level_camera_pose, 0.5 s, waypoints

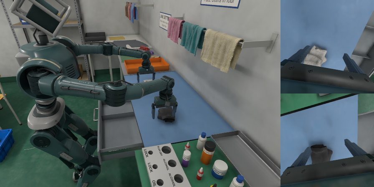R 133 585 725, -1 100 0, -98 -1 -20, 110. L 45 579 1140, 0 100 0, -98 0 -20, 110. Base. Camera 1472, 0 52 86, 100 0 0
R533646431499600500402499480110 L511645535500600500402500480110 B500500500

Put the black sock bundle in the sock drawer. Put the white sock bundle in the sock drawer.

B507515500
